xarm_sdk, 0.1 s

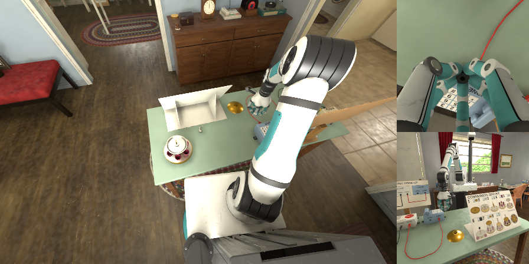R 547 -235 137, 0 -1 -100, -26 -97 1, 15, tips 0 -15 145, 14 -5 146, 9 12 145, -9 13 146, -15 -5 146. Base. Camera 11 177 837, 52 -6 -85, -12 -99 0
arm.set_servo_cartesian([546.6, -234.9, 137.4, 179.5, -0.1, -14.8])
arm.set_gripper_position(79)
arm.move_thumb(0.0, -15.3, 145.4)
arm.move_index(13.8, -4.9, 146.0)
arm.move_middle(8.7, 12.0, 145.4)
arm.move_ring(-9.5, 12.8, 145.7)
arm.move_little(-14.6, -4.5, 145.8)
base.move(0.0, 0.0, 0.0)

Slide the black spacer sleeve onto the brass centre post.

arm.set_servo_cartesian([534.5, -183.8, 138.7, 180.0, 0.0, -6.8])
arm.set_gripper_position(2)
arm.move_thumb(0.0, -8.4, 141.7)
arm.move_index(2.9, 0.0, 139.1)
arm.move_middle(3.6, 4.0, 140.4)
arm.move_ring(-3.3, 3.9, 139.8)
arm.move_little(-4.8, -0.8, 139.7)
base.move(0.0, 0.1, 0.0)
